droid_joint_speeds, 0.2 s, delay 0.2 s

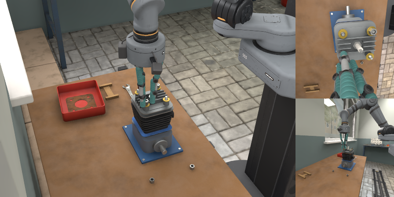R joints 33 -54 27 96 -18 66 56, 542 51 198, 0 -1 -100, -79 -62 0, 21. Torso joints 777. Base. Camera 863 844 852, -30 -74 -61, -92 38 0

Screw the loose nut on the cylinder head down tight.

[0.06, -0.05, 0.00, 0.01, 0.04, -0.04, -2.02, 0.84, 0.000, 0.000, 0.000, 0.00]
